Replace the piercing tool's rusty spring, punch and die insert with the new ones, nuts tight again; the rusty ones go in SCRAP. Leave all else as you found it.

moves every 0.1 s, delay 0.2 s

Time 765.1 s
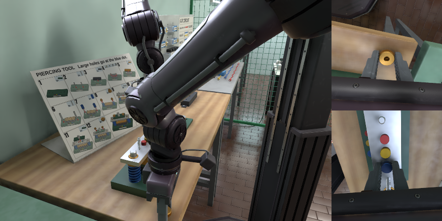C523 R491583398500600500406500535019e475474459 L501607349500600500476500403027e529491297

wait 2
R501500501500500500515 L500489499
L498479496500499500500e500487494
L492471490500497500500
L488467483500496500500
L485466479499495500500
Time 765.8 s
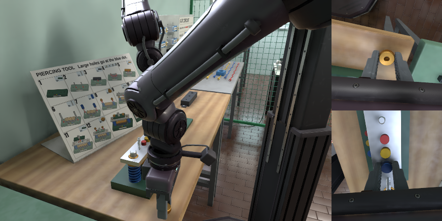C523 R491583398500600500406500535021e475474459 L501602348500600500476500403027e530488295

R501497501500500500538 L485468479499495500500
R501487501 L487475482500496500500
R501477503 L490483487500496500500
R505473512 L495491493
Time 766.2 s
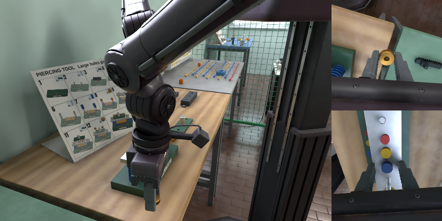C523 R491583398500600500406500535048e475474459 L494588339500600500483500401027e534480289

R511474525
R516485538e501488531
R520497547e504493537
R522506550
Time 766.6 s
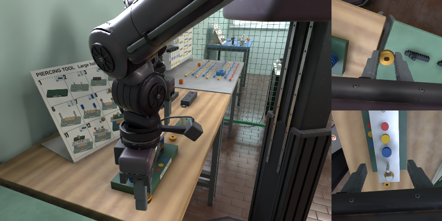C523 R494571405500600500406500535072e475467470 L491584335500600500487500401027e535477288

R522511549
R522514548
R521516548e523515550
R520518547e534522558 Le496498502
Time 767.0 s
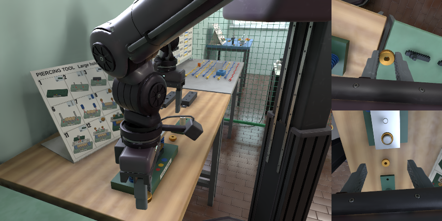C523 R502574424500600500406500535072e478467484 L491584335500600500487500401027e535477288

R521519547e544521559
R520521547e549513554
R519523544e550507546
R515523536e542504533
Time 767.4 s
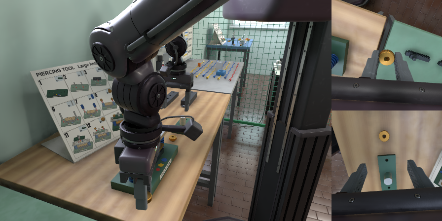C523 R512583447500600500406500535072e498476514 L491584335500600500487500401027e534476288

R511520525500500501500
R506511512
R501503503
hold
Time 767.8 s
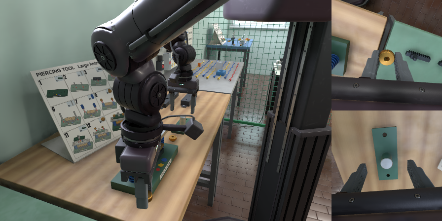C523 R517592461500600500406500535072e510477524 L492584336500600500487499401027e534477288

hold
R502499500 L502499500
hold
L502499499
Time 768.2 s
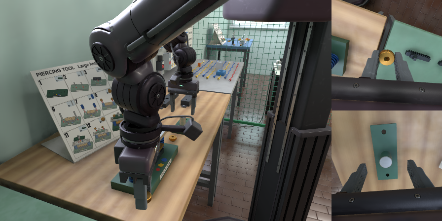C523 R517593462500600500406500535072e511477524 L491584335500600500487500401027e534477288

L502500498
hold
hold
hold
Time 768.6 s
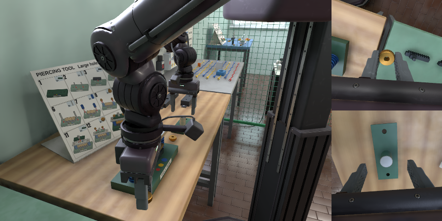C523 R518592462500600500406500535072e511477524 L492584335500600500487500401027e535477288

R501511500500501500500
R501523499
R501527499e496518491
R501526500
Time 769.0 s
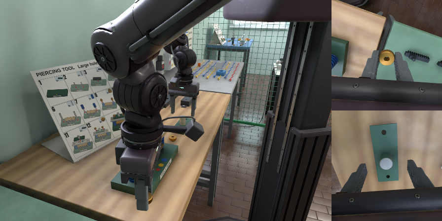C523 R518596462500600500407500536072e510478523 L492584335500600500487500401027e535477288

R502520500
R501512500500501500460
R501506500500501500460
R501501500500500500460
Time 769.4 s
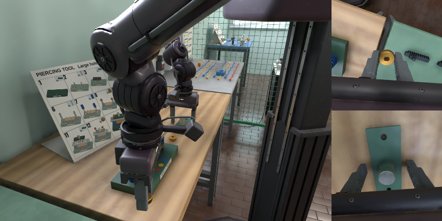C523 R518606461500600500407500536072e508485520 L492584335500600500487500401027e535476288

hold
R501499500500500500460
R501500500500500500460
R501500500500500500490
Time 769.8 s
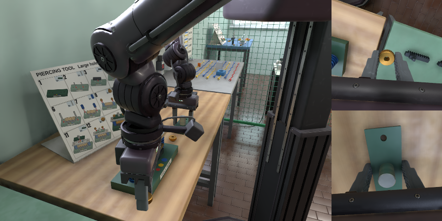C523 R518607461500600500407500536052e508486519 L492584335500600500487500401027e535477288

R501500500500500500490
R501500500500500500490
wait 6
R500487499
R499473497
R494461489
R489453482
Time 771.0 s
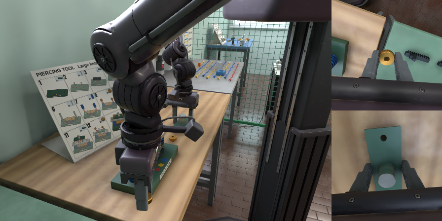C523 R517604461500600500407500536052e508485520 L492584335500600500487500401027e535477288

R484455474e482492490
R480463468e471498478
R476469463500499500500e466502470
R475472460e465501465
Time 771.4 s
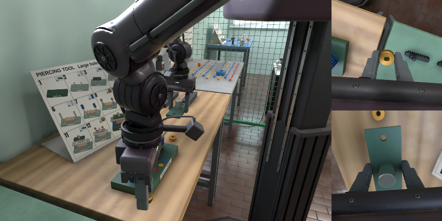C523 R512586452500600500407500536052e506480520 L492584335500600499487499401027e535476288

R475476459e466499462
R474479458e469497460
R474481458e470490457
R474483457e471482454
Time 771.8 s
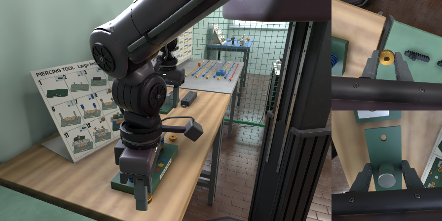C523 R500575435501600500407500536052e492480506 L491584335500600500487500401027e535476288

R473486457e476482454
R472489457e481482455
R472492457499499501500e486484455
R473495459e491491457
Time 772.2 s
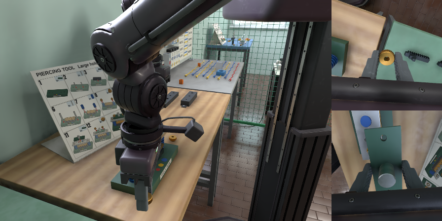C523 R488569416501600501407500536052e479475486 L492584335500600500487500401027e535477288

R479501467e495498465
R485506476
R492504489
R498499498 L501498502
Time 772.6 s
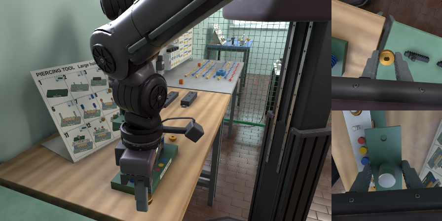C523 R476570398500600500406500535052e475471465 L492584335500600500487500401027e535477288

hold
hold
hold
hold
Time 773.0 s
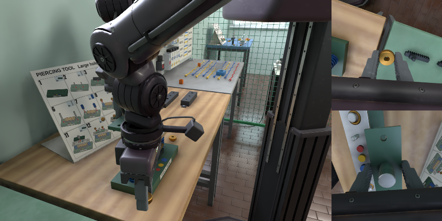C523 R475571397500600500406500535052e475472465 L492584335500600500487500401027e535476288

hold
hold
R514499497
R526500493
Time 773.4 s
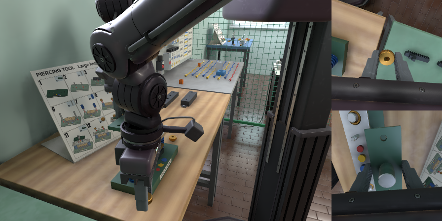C523 R475571397500600500406500535052e475472464 L492584335500600500487500401027e535476288

R530500491
R528500491
R518504495
R508507499
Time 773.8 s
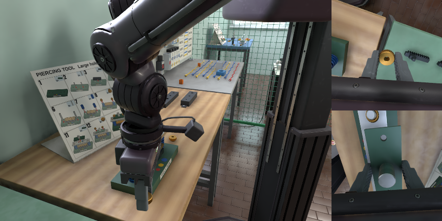C523 R485572393499600500406500535052e475474461 L492584335500600500487500401027e535476288

R502507502500500499500
R501504502
hold
R501498500
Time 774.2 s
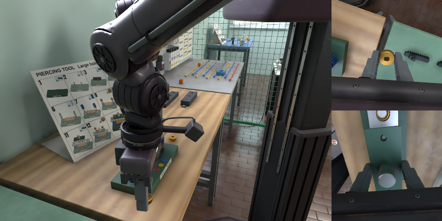C523 R488575392500600500406500535052e476477459 L492584335500600500487500401027e535477288

hold
hold
R501505502
R501511502
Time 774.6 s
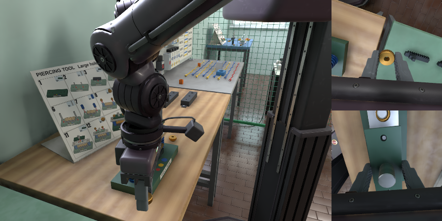C523 R488576392500600500406500535052e476477459 L492584335500600500487500401027e535477288

R501510501
R501506501
R501502501
hold
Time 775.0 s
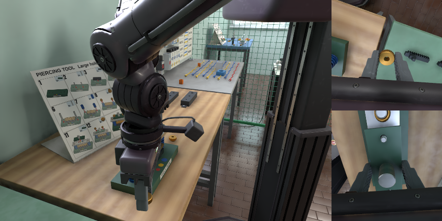C523 R488581392500600500406500535052e477480458 L492584335500600500487500401027e535477288

hold
R501500501500500500514
hold
hold
hold
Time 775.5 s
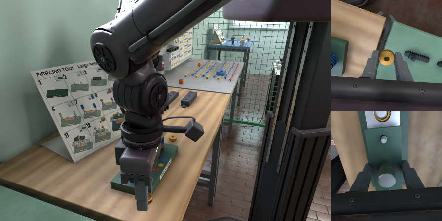C523 R488581392500600500406500535052e477480458 L492584335500600500487500401027e535476288

R501500502
hold
hold
hold
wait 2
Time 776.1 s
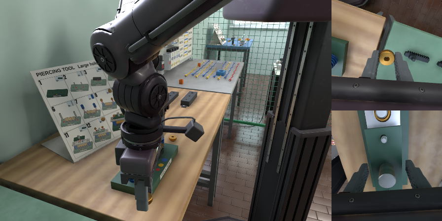C523 R489581392500600500406500535066e477480458 L492584335500600500487500401027e535477288

R501495501
R501489501e498492500
R500481501e497488501
R500475501e497487502
R502471503500497500482e497485503
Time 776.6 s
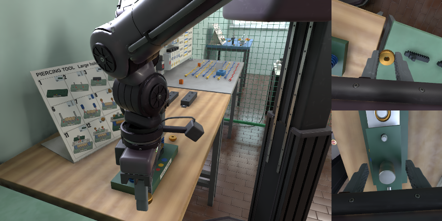C523 R489578392500600500406500535066e476479458 L492584335500600500487500401027e535476288

R503469504500492501500e495473503
R505475509500480500500e496470502
R508486516500462500500e498476507
R509496521500451500500e499482511
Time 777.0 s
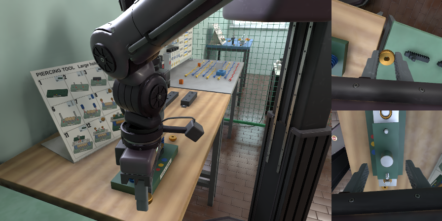C523 R489564394500600500402500519056e474467460 L492584335500600500487500401027e535477288

R510502522500448500500e500490513
R510505522500447500500e500495514
R511508522500447500500e500494511
R510510522500447500500
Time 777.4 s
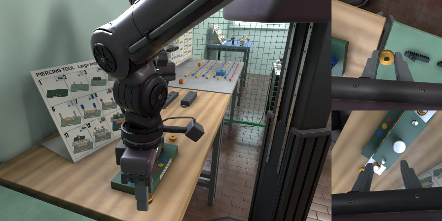C523 R493565403500600500417500444048e474461466 L492584335500600500487500401027e535477288

R510511521500447500500
R511512521500447500500 L500495508
R510513522500447500500 L498487521
R510514522500447500500e501503510 L495480533500501500500
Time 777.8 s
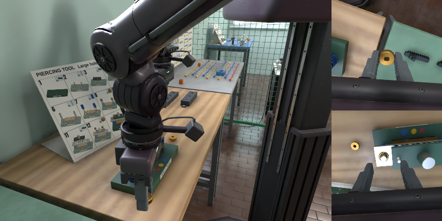C523 R497569411500600500474500403048e474459469 L492584335500600500487500401027e535477288

R510515522500447500500e502517521 L494475542
R511517523500447500500e505526528 L494473547
R510518523500447500500e506519522 L493473549500501500500e466494528
R510520522500447500500e503507510 L493475548e464486532
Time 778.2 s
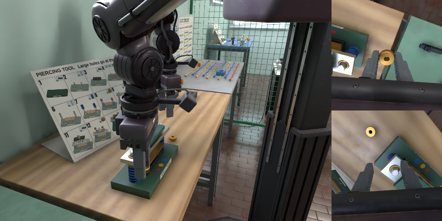C523 R501576420500600500552500415048e475462474 L489575350500600500486500401027e528476292

R510522520499447500500e500500501 L493476548500501500500e464479537
R510524518500452500500e502507504 L494481543e468482536
R507526515500461500500e506520513 L495489536e477490531
R506521511500474500500e507521515 L497496524e487499521
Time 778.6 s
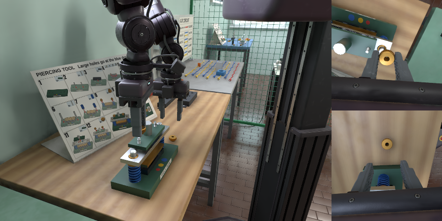C523 R505586430500600500598500479048e476467479 L486564372500600500484500401027e512470306

R503509505500488500500e504510508 L500499510
hold
hold
hold
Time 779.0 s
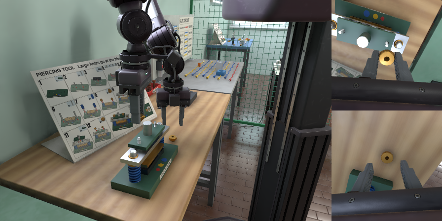C523 R507593434500600500599500511048e479474484 L484562380500600499485499401027e506468315

L501499500
hold
hold
hold
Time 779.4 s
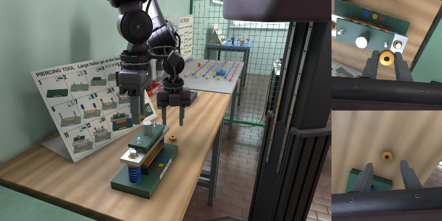C523 R507592434501600500599499511048e479474484 L484562380500600500485500401027e506468315

R502499498 L500499500
hold
hold
R501500500
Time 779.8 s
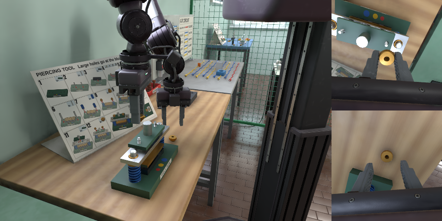C523 R507592433501600500599499511048e479474483 L484562380500600500485500401027e506468315

hold
L501501500
L501511500
L501521500
L500524500
L500521500
